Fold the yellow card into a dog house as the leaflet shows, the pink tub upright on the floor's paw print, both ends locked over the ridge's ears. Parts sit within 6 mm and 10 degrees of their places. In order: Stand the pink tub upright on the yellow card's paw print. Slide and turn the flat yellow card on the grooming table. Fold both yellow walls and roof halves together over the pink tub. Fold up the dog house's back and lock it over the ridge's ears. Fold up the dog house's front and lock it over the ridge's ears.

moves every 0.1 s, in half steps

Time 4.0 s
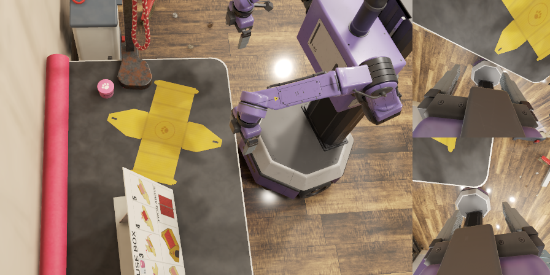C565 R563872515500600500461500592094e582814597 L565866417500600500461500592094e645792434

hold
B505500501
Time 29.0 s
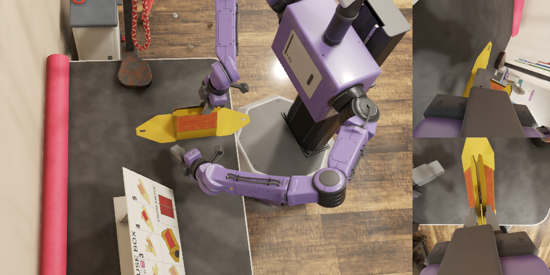C565 R539886451482598494472500596023e551808534 L514903420446554564468416543000e624846373

L449548482496492487500
R500500500500500500503 L463534488498494492500
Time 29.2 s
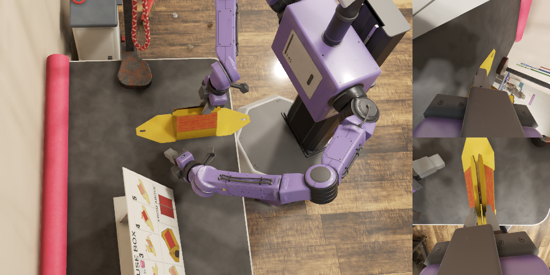C565 R539886451482598494472500596023e551808534 L510907418447556563464417543000e619847376

L480520495499496496500
L493506498
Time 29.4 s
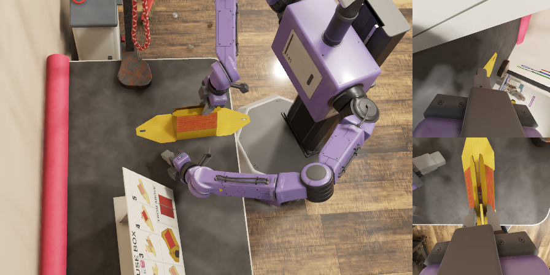C565 R539886451482598494472500596026e551808534 L508908418446557562463418543000e617848377

R500500500500500500497
hold
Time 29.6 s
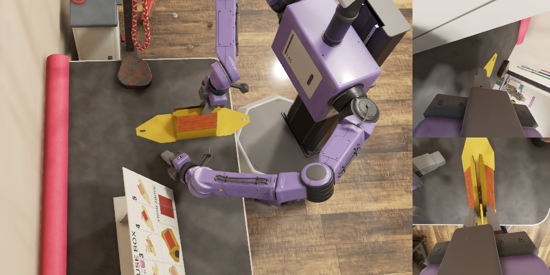C565 R539886450482598494472500596023e551808534 L508908418446557562463418543000e617848377

hold
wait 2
R500500500500510500500
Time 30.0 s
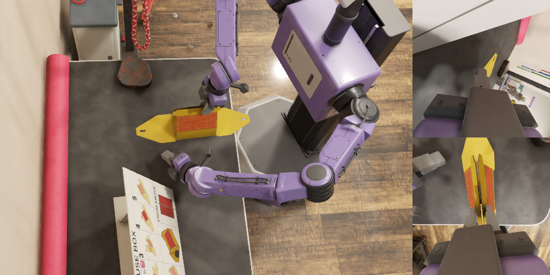C565 R539886450482598494472500596023e551808534 L508908418446557562463418543000e617848377

R501500498500518500492e504498491
R501500498500518500500 Le503508497
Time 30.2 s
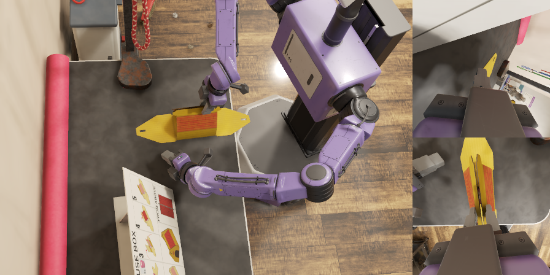C565 R539886450482598495477500597023e551808534 L508908418446557562463418543000e617848377

hold
hold
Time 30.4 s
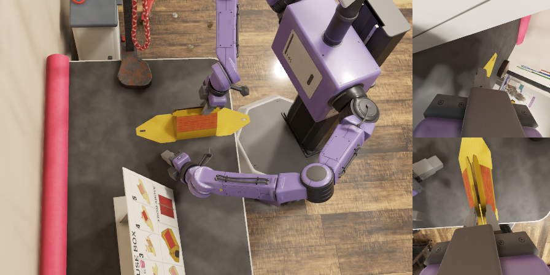C565 R539886450481598496481500598023e551808533 L508908418446557562463418543000e617849377

hold
R500500500
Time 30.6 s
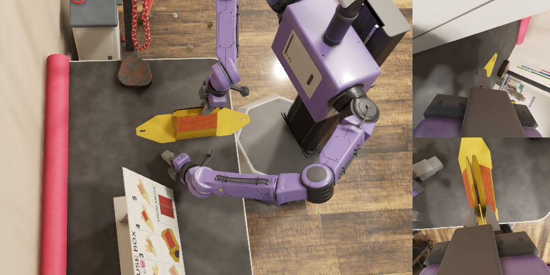C565 R539886450481598496481500598018e551808533 L508908418446557562463418543000e617849377

R500500500500500500492
hold
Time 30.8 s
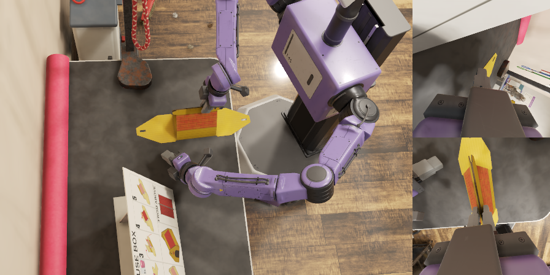C565 R539886450481598496481500598012e551808533 L508908418446557562463418543000e617849377

R500500500500500500496
hold
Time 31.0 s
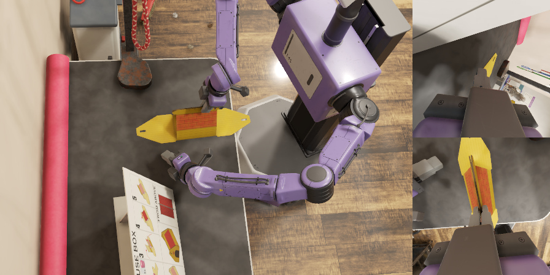C565 R539886450481598496481500598008e551808533 L508908418446557562463418543000e617849377

R500500500500500500497
hold
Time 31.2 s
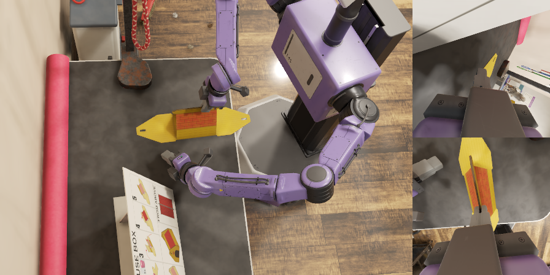C565 R539886450481598496481500598004e551808533 L508908418446557562463418543000e617849377

hold
R500498500500500500497
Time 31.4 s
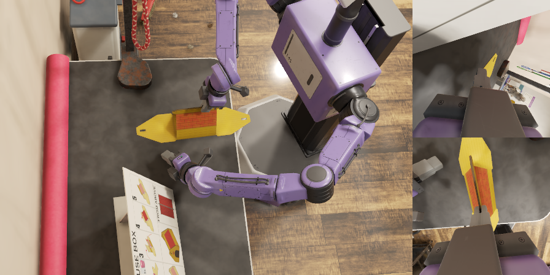C565 R539886450481598496481500598004e551808533 L508908418446557562463418543000e617849377

hold
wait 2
R500506500
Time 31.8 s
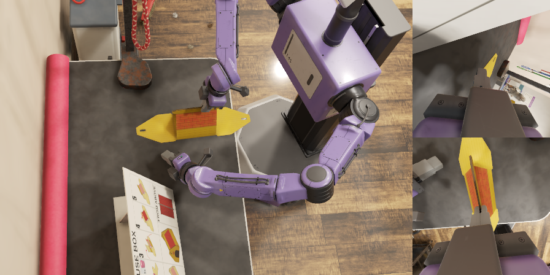C565 R539886450481598496481500598003e551808533 L508908418446557562463418543000e617849377

R500514500
R501520502
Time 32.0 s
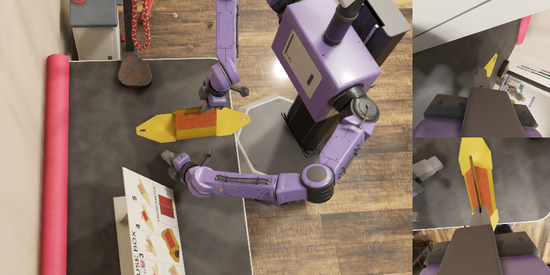C565 R539886450481598496482500598003e551808533 L508908418446557562463418543000e617849377

R500522500 L498502501
R502518501499500502500 L490510509
